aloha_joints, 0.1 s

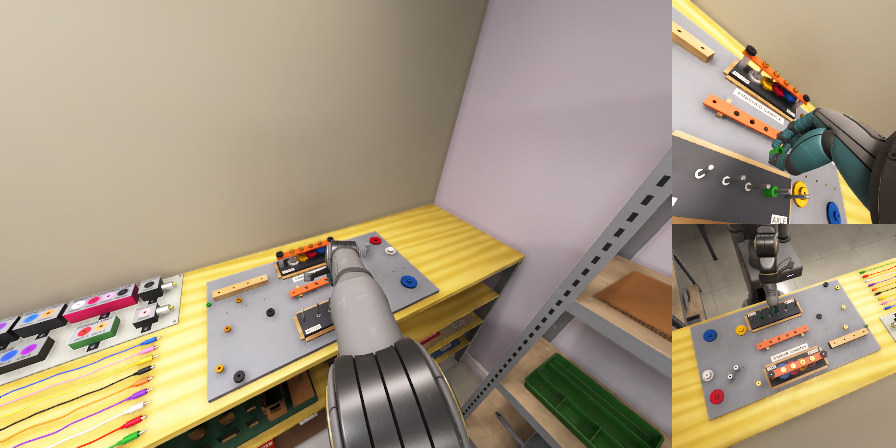R joints 63 -16 49 127 18 28 -7, 442 -62 120, 0 0 -100, 95 -30 0, 7, tips 13 29 104, 20 47 105, 5 50 105. Torso joints 508. Base. Camera 20 121 625, 76 -35 -55, -42 -91 0
[1.102, -0.278, 0.854, 2.210, 0.306, 0.487, -0.117, 0.08, 0.013, 0.029, 0.104, 0.020, 0.047, 0.105, 0.005, 0.050, 0.105, 0.508, 0.000, 0.000, 0.000]

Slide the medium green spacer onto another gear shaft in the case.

[0.909, -0.283, 0.585, 2.250, 0.484, 0.529, -0.489, 0.00, 0.014, 0.035, 0.102, 0.019, 0.044, 0.104, 0.005, 0.047, 0.104, 0.508, 0.000, 0.000, -0.001]
